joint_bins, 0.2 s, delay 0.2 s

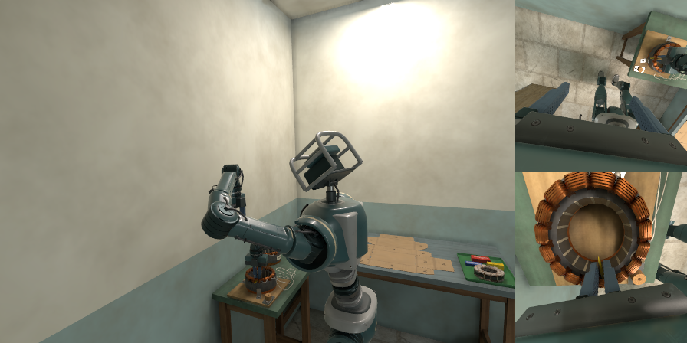R joints 52 28 -66 95 -123 96 -44, 449 -115 86, 0 0 -100, -98 -21 0, 11. L joints 127 50 -89 110 -56 108 -114, 351 201 466, 0 0 -100, 0 -100 0, 110. Torso joints 468. Base. Camera -259 1061 791, 50 -86 -11, -87 -49 -5

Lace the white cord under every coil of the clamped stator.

130 128 129 130 130 131 129 40 128 128 128 128 128 128 128 255 128 128 128 128
